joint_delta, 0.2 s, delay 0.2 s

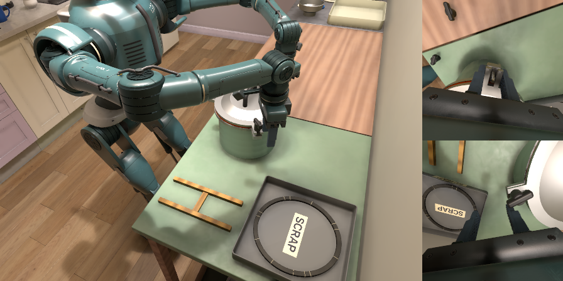R joints 97 17 -99 72 -82 85 24, 545 -72 951, 0 0 -100, -49 87 -1, 51. L joints 92 40 -97 91 91 -85 -69, 502 192 918, -1 1 -100, 87 -50 -1, 29. Torso joints 375. Base. Camera 671 -633 1486, -34 63 -70, 90 44 -5

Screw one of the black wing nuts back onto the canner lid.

R521570481636502483561499 L500500501499501499499472 B500500500
